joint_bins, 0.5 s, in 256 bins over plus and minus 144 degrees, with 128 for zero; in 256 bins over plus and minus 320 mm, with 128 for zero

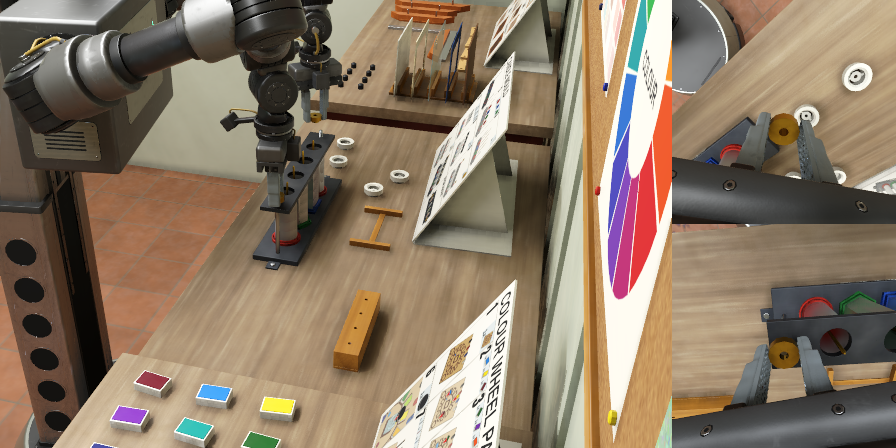R joints 117 11 -117 129 -57 8 -156, 388 -100 138, 0 0 -100, 0 100 0, 28. L joints 112 46 -117 130 -72 4 111, 415 300 123, 1 0 -100, 87 48 1, 28. Torso joints 719. Base. Camera 600 -1370 860, -7 85 -52, 100 9 2

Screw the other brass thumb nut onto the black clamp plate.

128 128 128 128 128 128 128 0 131 115 130 122 130 135 160 0 128 128 128 128
